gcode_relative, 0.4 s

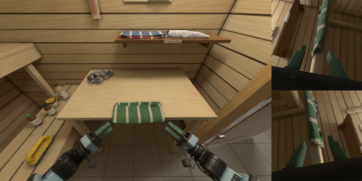R 443 -176 798, 75 66 4, -6 1 100, 52. L 440 142 799, 75 -66 4, 6 0 -100, 51. Base. Head 0 42. Camera 215 0 1263, 74 0 -67, 0 -100 0

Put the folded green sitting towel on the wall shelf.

T1 G91 G1 X25.8 Y19.8 Z-1.3 A-0.4 B1.2 C-1.7 S48.8
T2 G91 G1 X26.7 Y-20.8 Z-0.5 A0.0 B1.4 C1.8 S46.4
